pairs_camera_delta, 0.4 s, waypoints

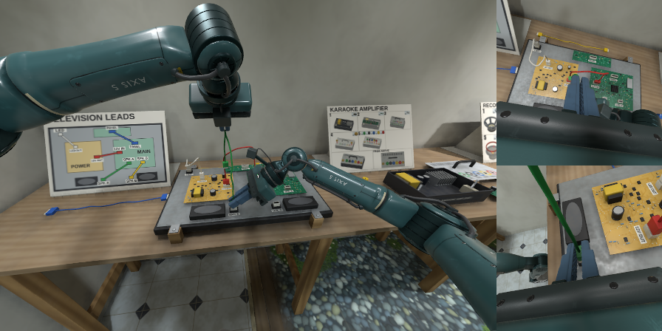R -42 105 481, -79 58 23, -13 -51 85, 9. L -59 -99 410, -8 25 97, 99 -6 9, 2. Base. Camera 411, 0 -86 -51

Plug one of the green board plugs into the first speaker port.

R: position x=+0 y=+2 z=+1 rotation rx=+0.0 ry=+0.3 rz=-0.5 grip=+12 | L: position x=+1 y=+0 z=+0 rotation rx=+0.0 ry=+0.0 rz=+0.0 grip=-2 | base forward=+0 left=+0 turn_left=+0.0
